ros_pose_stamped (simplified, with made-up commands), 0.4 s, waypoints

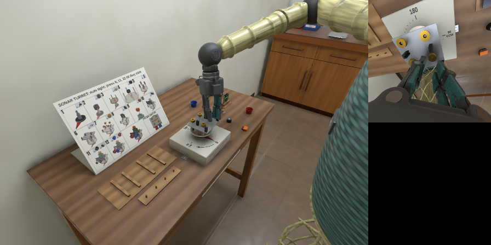R 562 -217 164, -21 15 -97, -57 -82 0, 26. Base. Camera 238 427 648, 47 -65 -59, -81 -58 0
pose: {position: {x: 0.5617, y: -0.2167, z: 0.1636}, orientation: {x: -0.947, y: 0.293, z: 0.125, w: 0.039}}
gripper: {position: 0.0258}
base: {forward: 0.0000, left: 0.0000, turn_left: 0.000}

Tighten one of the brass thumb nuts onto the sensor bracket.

pose: {position: {x: 0.5628, y: -0.2171, z: 0.1479}, orientation: {x: -0.947, y: 0.295, z: 0.124, w: 0.038}}
gripper: {position: 0.0260}
base: {forward: 0.0001, left: 0.0000, turn_left: 0.001}
